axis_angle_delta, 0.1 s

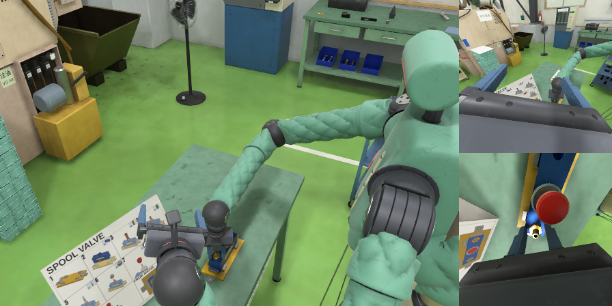R 571 179 78, 0 0 -100, -87 -49 0, 35. L 533 458 567, 59 -78 -19, -80 -54 -27, 110. Base. Camera 174 921 1169, 34 -72 -60, -90 -43 1

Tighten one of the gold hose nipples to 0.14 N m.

right position: -0.1 0.0 0.0; rotation: -0.10 0.12 0.99 0.5
left position: 0.0 0.0 0.0
base: 0.0 0.0 0.0
